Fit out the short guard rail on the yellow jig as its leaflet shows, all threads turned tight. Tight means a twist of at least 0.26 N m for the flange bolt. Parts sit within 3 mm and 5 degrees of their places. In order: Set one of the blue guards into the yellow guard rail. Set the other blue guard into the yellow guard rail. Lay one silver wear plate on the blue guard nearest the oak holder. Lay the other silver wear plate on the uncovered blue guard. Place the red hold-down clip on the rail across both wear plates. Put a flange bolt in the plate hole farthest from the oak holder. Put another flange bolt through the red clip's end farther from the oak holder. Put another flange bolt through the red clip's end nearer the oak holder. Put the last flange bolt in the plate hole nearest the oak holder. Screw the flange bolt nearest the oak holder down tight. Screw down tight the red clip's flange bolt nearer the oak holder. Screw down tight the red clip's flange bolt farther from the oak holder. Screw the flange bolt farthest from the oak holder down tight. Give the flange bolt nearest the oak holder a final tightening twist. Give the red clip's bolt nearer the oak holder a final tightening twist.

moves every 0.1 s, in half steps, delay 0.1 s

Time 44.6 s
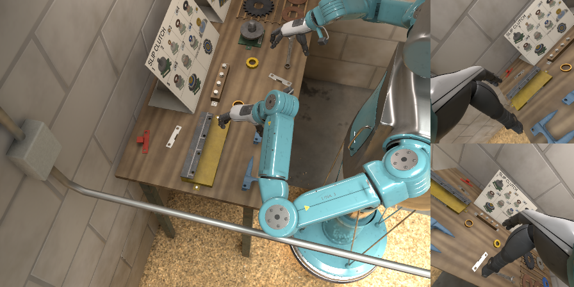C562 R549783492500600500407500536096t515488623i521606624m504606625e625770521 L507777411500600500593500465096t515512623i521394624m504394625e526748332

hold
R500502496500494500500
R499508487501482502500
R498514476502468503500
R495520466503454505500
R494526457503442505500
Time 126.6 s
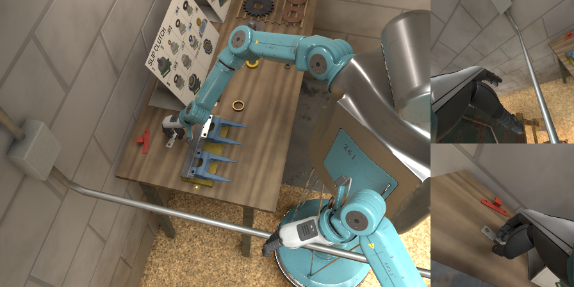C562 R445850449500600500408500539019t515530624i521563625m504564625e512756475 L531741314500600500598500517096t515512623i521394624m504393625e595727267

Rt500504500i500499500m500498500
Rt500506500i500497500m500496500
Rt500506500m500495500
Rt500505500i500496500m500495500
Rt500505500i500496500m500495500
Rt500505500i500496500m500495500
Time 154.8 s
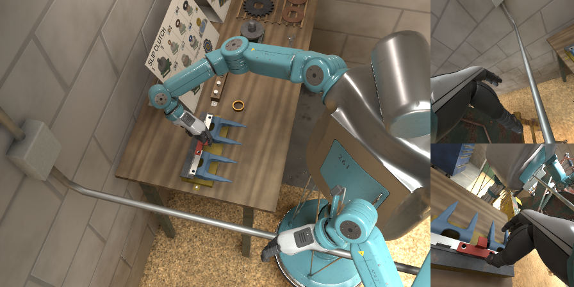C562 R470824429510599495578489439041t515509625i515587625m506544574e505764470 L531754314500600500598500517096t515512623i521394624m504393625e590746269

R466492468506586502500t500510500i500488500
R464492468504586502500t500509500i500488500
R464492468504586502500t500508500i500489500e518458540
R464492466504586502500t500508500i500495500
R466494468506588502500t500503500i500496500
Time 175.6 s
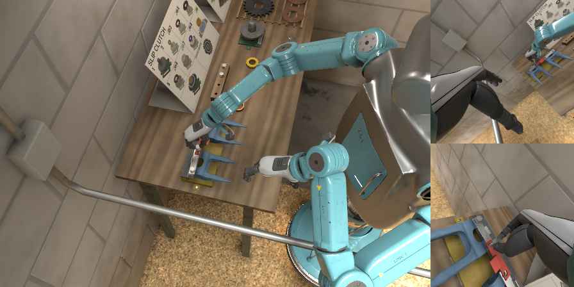C562 R468830426500600500401500483002t515535624i516559625m506545562e547781479 L523754359500600500597500474096t515512623i521394624m504393625e558746292

R498504501
R496502502
R496500500
R496498500
R497500499
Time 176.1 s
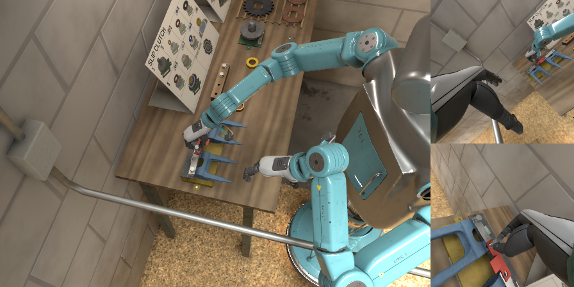C562 R467831426500600500401500483002t515535624i516559625m506545562e547781478 L523754359500600500597500474096t515512623i521394624m504393625e558746292

hold
R500504500
R500506500
R502504499
hold
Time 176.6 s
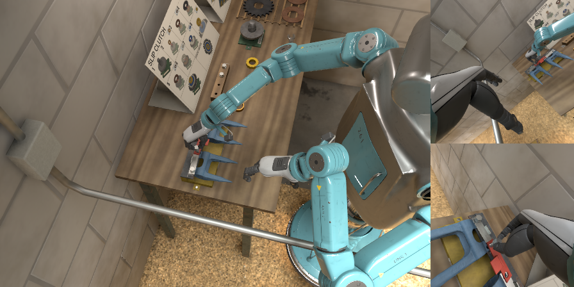C562 R467831426500600500401500483002t515535624i516559625m506545562e546782478 L523754359500600500597500474096t515512623i521394624m504393625e558746292

R504500500
R506500499
R506500499
Rt503519493
R502502499
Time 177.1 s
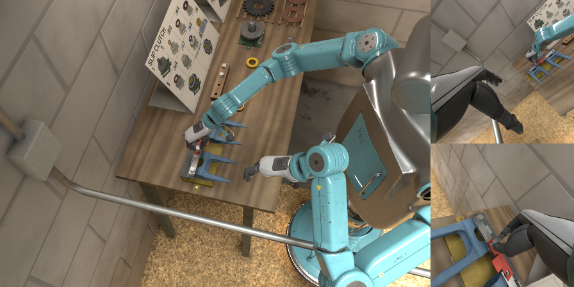C562 R468831426500600500401500483002t515535624i516559625m506545562e547782479 L523754359500600500597500474096t515512623i521394624m504393625e558746292

R500504500
R500506500
R500506500
hold
hold
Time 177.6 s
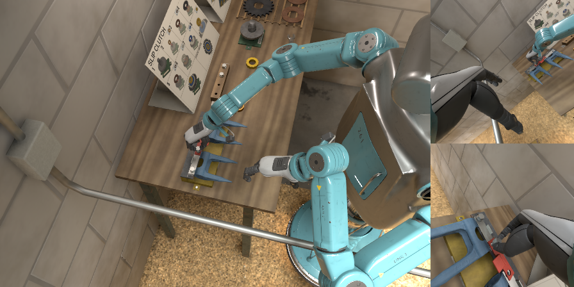C562 R468833426500600500401500483002t515535624i516559625m506545562e547782478 L523754359500600500597500474096t515512623i521394624m504393625e558746292

hold
hold
R500502500
R499504498
R500506500
R500508500
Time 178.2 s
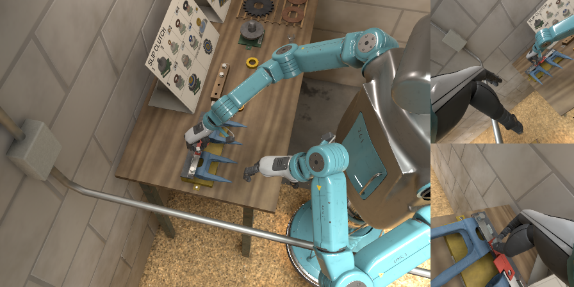C562 R468833425500600500401500483002t515535624i516559625m506545562e547783478 L524754359500600500597500474096t515512623i521394624m504393625e558746292

R500510500
R500512500
R500510500
R500500500
hold
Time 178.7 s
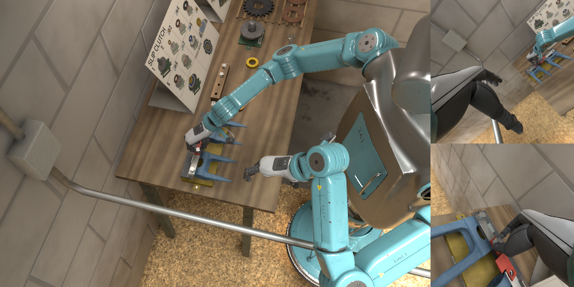C562 R468835426500600500401500483002t516535624i516559625m506545562e548783478 L524754359500600500597500474096t515512623i521394624m504393625e558746293

hold
hold
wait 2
R500500500500542500500
R500500500500586500500
R500500500500602500500
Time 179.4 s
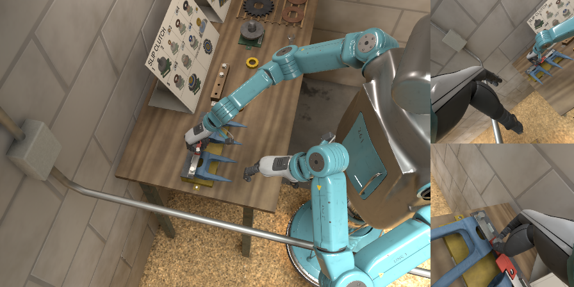C562 R468835426500600500400500494002t516535624i516559625m506545562e547784476 L524754359500600500597500474096t515512623i521394624m504393625e558746292

R500500500500604500500
R498502501503604501500e475494397
R498500501503598501500
R500500500503562501500
hold
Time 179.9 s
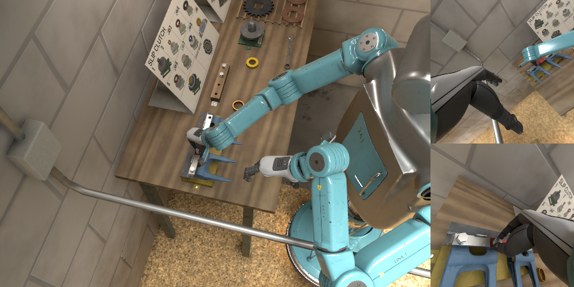C562 R468835426500600500436500577002t515535624i516559625m506545562e543786451 L524754359500600500597500474096t515512623i521394624m504393625e558746293

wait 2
Rt502514495i502487495
Rt501505499i501495499
Rt500499500i500501500
Rt500499500i500501500
Rt500499500i500502500
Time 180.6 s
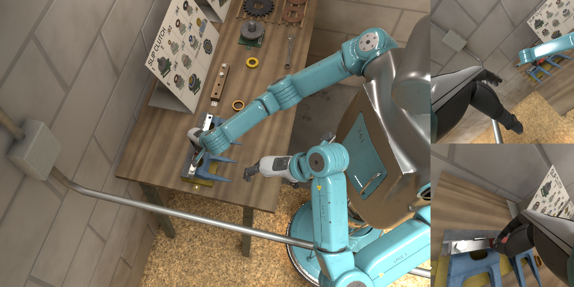C562 R468835426500600500444499583005t515533625i516560625m506545562e542785448 L524754359500600500597500474096t515512623i521394624m504393625e558746292

Rt500498500i500502500
Rt500497500i500504500
Ri499502500
Rt500497500m500500502
Ri499501500
R500498500i500501500m500499507
R500484500i500501500m500499504
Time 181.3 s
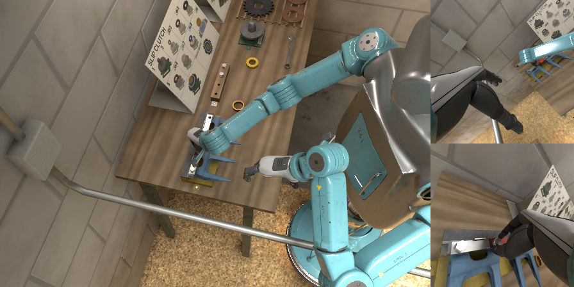C562 R468835426500600500444499583011t515529625i515564625m506545564e542785448 L523754359500600500597500474096t515512623i521394624m504393625e558746292

R501470506m500499507
R507468532499488498500m500500505
R514478562499476498500m500500505
R518490589500466500500
R522496605500460500500e544506632
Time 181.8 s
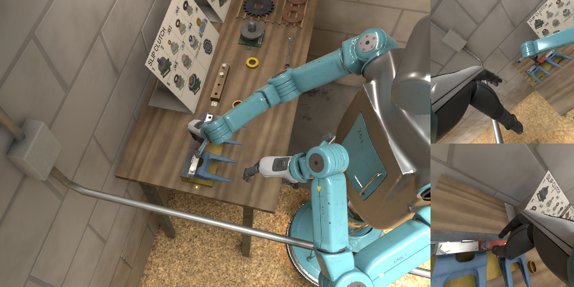C562 R470829432500600500437500578011t515528624i515566625m507543572e544786458 L523754358500600500597500474096t515512623i521394624m504393625e558746292

R525498612500456500500e553490639
R525500612500456500500m500500501e562478632
R525500612500456500500
R526500614499456498500
R526500614499456498500
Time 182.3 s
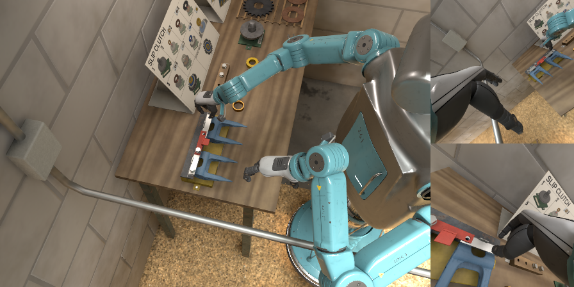C562 R477828462500600501412500547011t515528624i515566625m507543574e559783493 L524754359500600500597500474096t515512623i521394624m504393625e558746292

R525500612500456500500
R523500613498456501500
R523500613497456499500
R523500609500456500500
R523502602500458500500
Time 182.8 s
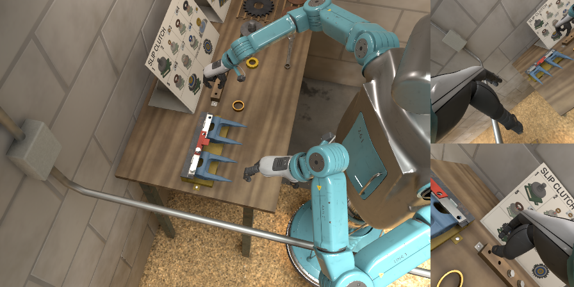C562 R484829492501600500400501506011t515528624i515566625m507543574e575764515 L524754359500600500597500474096t515512623i521394624m504393625e558746292

R518516593498464501500
R515536582499470503500
R513556554500478500500
R508562525500488500500
R503550505
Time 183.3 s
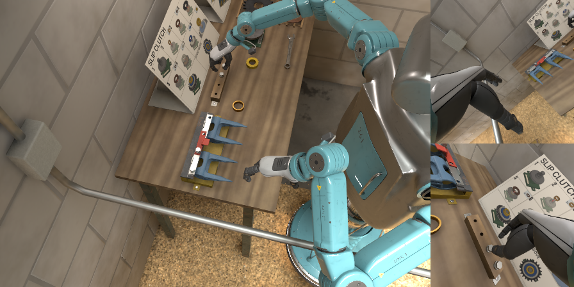C562 R489836515500600500403500476011t515528624i515566625m507543574e578760518 L524754359500600500597500474096t515512623i521394624m504393625e558746292

R500532500502498499500
R500514500
hold
R500500500
hold
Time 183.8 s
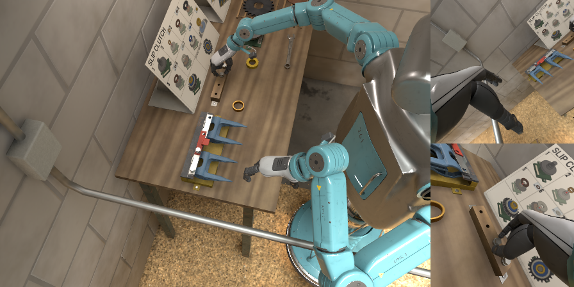C562 R490843516500600500403500474011t515528624i515566625m507543574e577766515 L523754359500600500597500474096t515512623i521394624m504393625e558746292

hold
Rt500502500i500499500
Rt500505500i500496500
Rt500505500
Rt500505500i500495500
Rt500505500i500495500
Rt500505500i501495500
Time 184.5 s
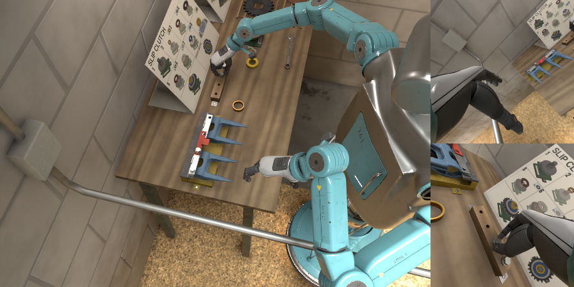C562 R490843516500600500403500474004t515533625i515562626m507543574e577766515 L523754359500600500597500474096t515512623i521394624m504393625e558746292

Rt501506498i501495498m500500499
Rt501513495i502488495m500500497
Rt502519492i503481492
R500488500i503482493m500500497
R500470500i503482493m500500497
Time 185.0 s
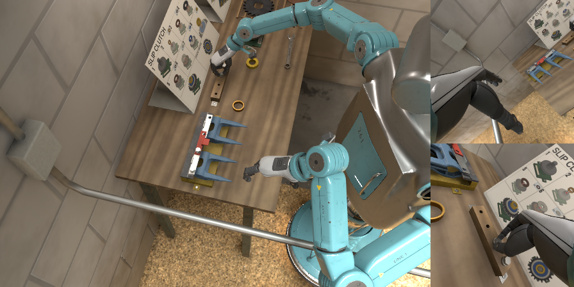C562 R490843516500600500403500474001t515536624i516560625m507543572e577766515 L523754359500600500597500474096t515512623i521394624m504393625e558746292

R500446500m500500497
R498430496m500500497
R496426478500498500500
R490432452500494500500m500500497
R483454424498492501500
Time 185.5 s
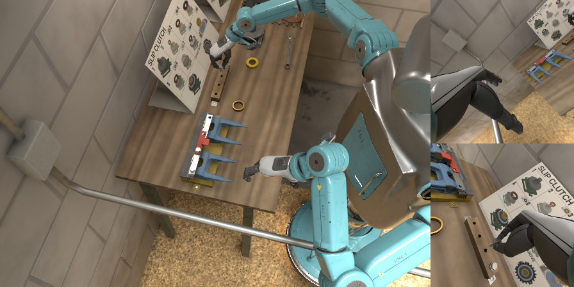C562 R489827513500600501404500473001t515536624i516560625m507544568e579755519 L524754359500600500597500474096t515512623i521394624m504393625e558746292

R479480401498490501500m500500497
R475496388500488500500
R474500386500488500500m500501498
R475500388498488501500e460544468
R475500388498488501500e458540463
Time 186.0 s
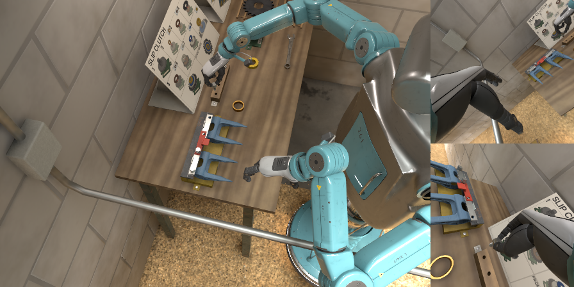C562 R482823485500600500407500464001t515536624i516560625m507544564e573761516 L523754359500600500597500474096t515512623i521394624m504393625e558746293

R475498388500488500500
R477498387500488500500
R477500391500488500500
R477502398500490500500
R482510417498492501500
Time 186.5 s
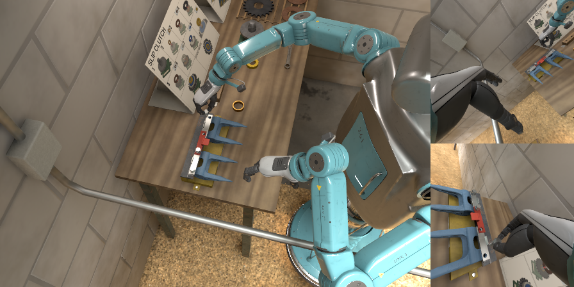C562 R475823456500600500411500454001t515536624i516560625m507545564e561772504 L523754359500600500597500474096t515512623i521394624m504393625e558746292

R488522439498494501500
R493526468500496500500
R498524487
R499514498
R501506502
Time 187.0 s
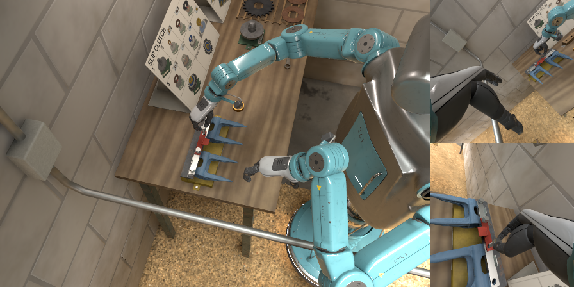C562 R473828444500600500413500450001t515536624i516560625m507545564e555777494 L523754359500600500597500474096t515512623i521394624m504393625e558746292

hold
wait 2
R500502500
R500506500
R500508500
R500508500
